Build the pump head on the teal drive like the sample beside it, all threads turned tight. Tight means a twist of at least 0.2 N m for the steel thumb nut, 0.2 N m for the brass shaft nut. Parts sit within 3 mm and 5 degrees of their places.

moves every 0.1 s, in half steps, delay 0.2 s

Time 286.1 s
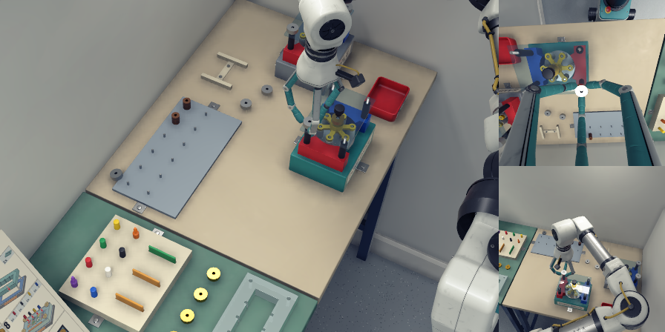C552 R543821524500600500416500446024t500482699i516507699m483509699e626752553

R501498497502352499500t500497500i503502500m497502500e500516504
R501498497502348499500
R501498497502348499500t500498500i503503500
R501498497500348500500t500498500m499501500e502516504
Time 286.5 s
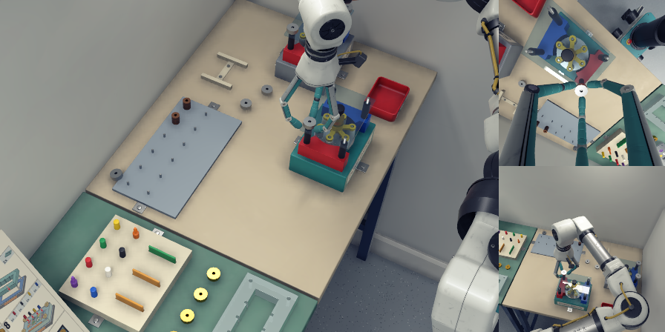C552 R543821524500600500466500406029t500479699i518509699m481511699e626754554

R501498497500348500500i502502500
R501496497500348500500t500498501m499500500
R501496497500346500500m499500500e504510503
R501496497500346500500
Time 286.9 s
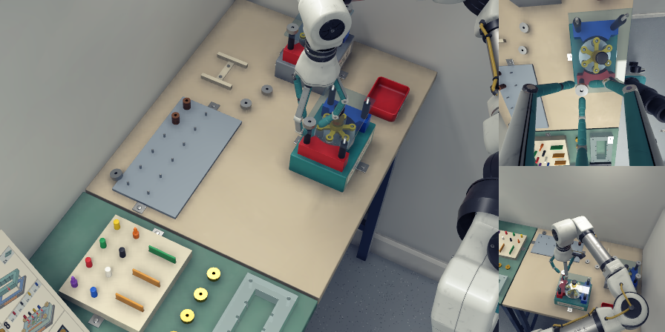C552 R543822524500600500558500418035t500476699i521512699m479513699e625756554

R501498497500348500500
R501498497500348500500
R501498497500348500500e502516504
R501498497500348500500
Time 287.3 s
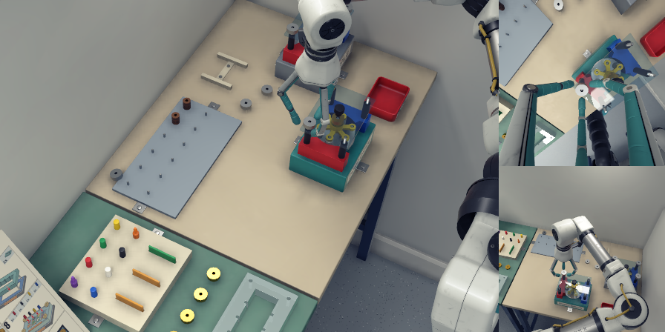C552 R543821524500600500599500490037t500475700i521512699m479512699e625757555

R500498496500348500500e504508503
R500498496500348500500
R501498497500346500500
R501498497500346500500
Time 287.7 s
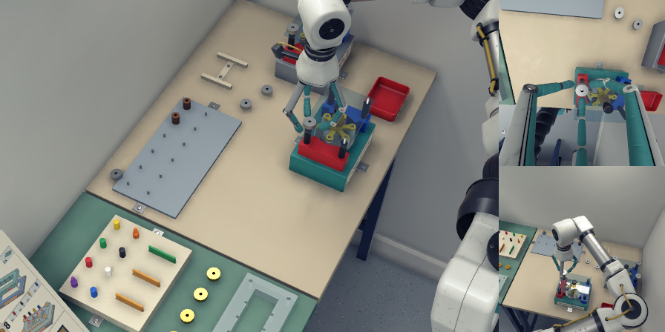C552 R543821524500600500573500568037t500475700i521512699m479512699e625759555

R501498497500348500500e504512503
R501498497500348500500
R501496497500372500500
R501496497500418500500
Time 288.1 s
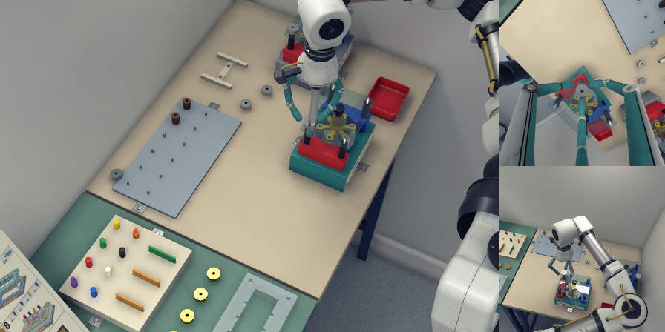C552 R543822524500600500496500600037t500475700i521512699m479512699e624761556

hold
hold
hold
hold
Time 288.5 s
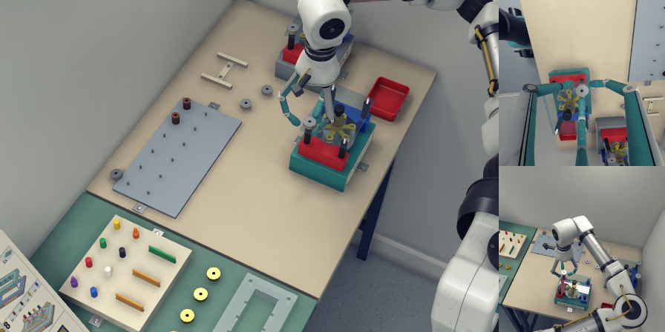C552 R543821524500600500452500588037t500475700i521512699m479512699e624762556

R500498496500506500500t500503500i498499501m502499500
R500498496500512500500t500505500i497498501m504498500
R501498497500522500500t500505500i496498500
R501498497501534502500t500505500i495497500m504498500
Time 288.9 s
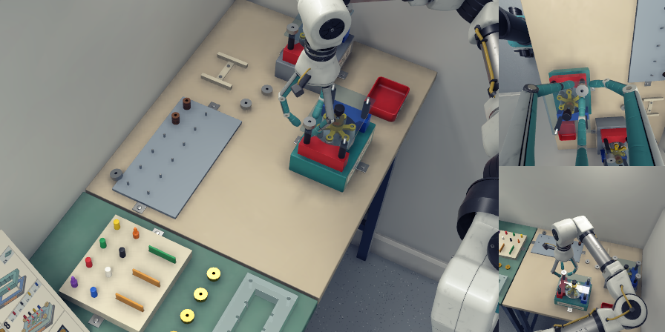C552 R543821524500600500453500588034t500477700i521511700m480512699e624762556

R501498497501568502500t500502499i497499499e511492499
R501498497500604500500t500508498i490494497m510494497
R503498496500632500500t500514495i482490493m517490493
R503498496500644500500
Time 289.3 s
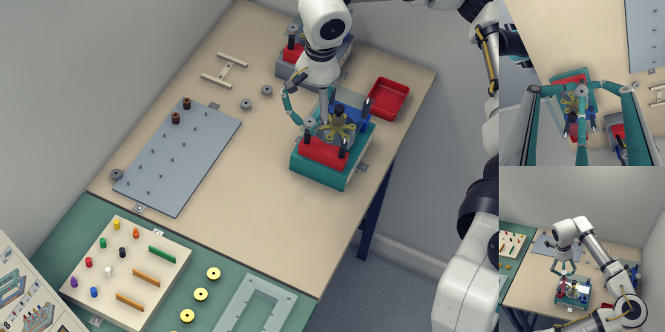C552 R543822524500600500477500597024t500482699i517509699m484510699e624762556

R501496497500648500500m514489494e508490498
R501496497500648500500i482491493m513488494
R501496497500648500500t500512496m514488494
R500496496500650500500t500513496i481491493m514488494
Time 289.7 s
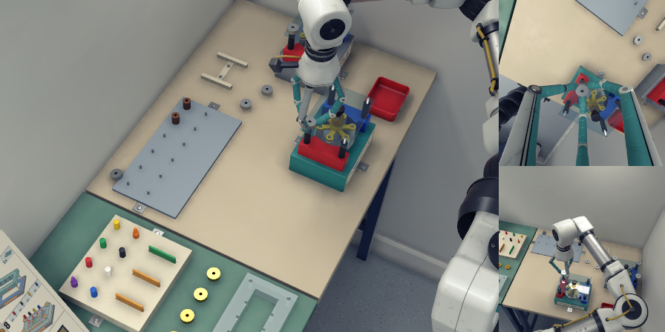C552 R543822524500600500553500585020t500484698i515508699m487510698e625760555

R502496495500650500500m515488494e505490497
R502496495500650500500m515487494
R502496495502650499500t500514495i480490492m516487493
R503496496500650500500t500516495i479489492m517486493
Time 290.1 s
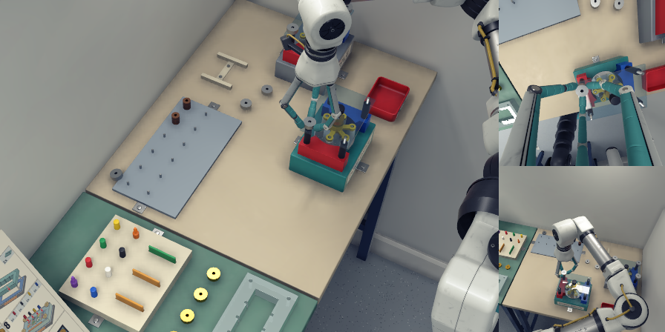C552 R543822524500600500598500518020t500484698i515508699m487510698e625759555

R501496497500650500500t500518493i477488490m519485491e505490497
R501496497500648500500
R500496496500648500500t500518494
R500496496500650500500e505490497
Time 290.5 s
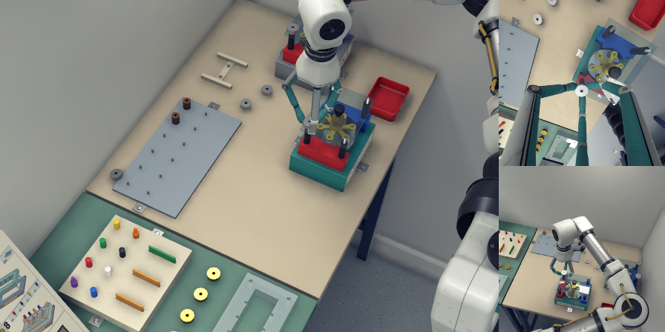C552 R543822524500600500579500439020t500484698i514508699m486509699e626757555

R500496496500650500500
R502496495500650500500
R500496496500650500500e508490498
R501496497500650500500
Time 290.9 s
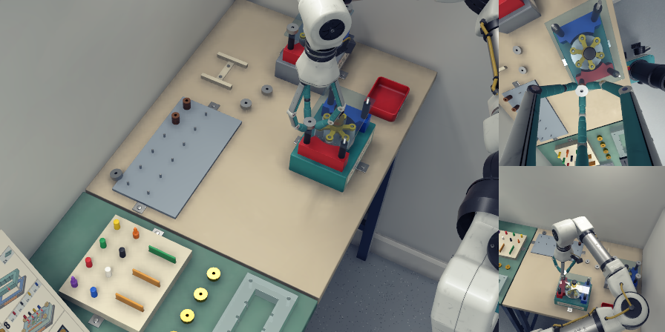C552 R543822524500600500508500400020t500484698i514508699m486509699e626755554

R501496497500650500500
R501496497500642500500e508492498
R501496497500602500500
R503496496500558500500
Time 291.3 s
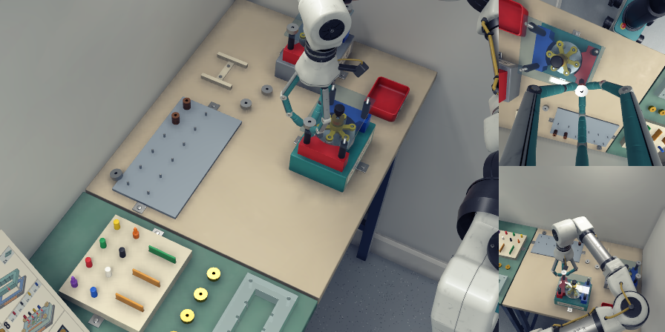C552 R543822524500600500431500427020t500484698i514508698m486509699e626753554

hold
Ri479487491m520484491
hold
hold
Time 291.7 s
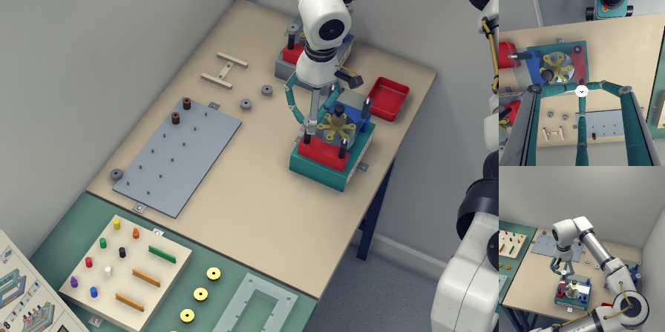C552 R543822524500600500411500455020t500484698i514508698m486509699e626752553

R500496496500494500500t500509497i489493496m510492496
R500496496502482499500t500501500i499500500m501500500
R501496497502442499500t500499500i501501500m499501500
R501498497500400500500t500499500i501501500m499501500e504508503
R501498497500368500500t500498500i502500500m499501500
